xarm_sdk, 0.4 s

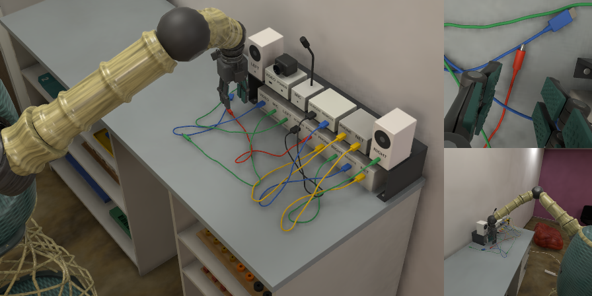R 805 -188 926, 1 1 -100, 97 -25 0, 46. Base. Camera -213 -1402 2202, 45 57 -68, 76 -65 -4
arm.set_servo_cartesian([804.5, -188.3, 926.1, 179.9, -0.6, 75.3])
arm.set_gripper_position(350)
base.move(0.0, 0.0, 0.0)

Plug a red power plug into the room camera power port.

arm.set_servo_cartesian([804.0, -188.2, 916.6, 179.8, -0.6, 75.8])
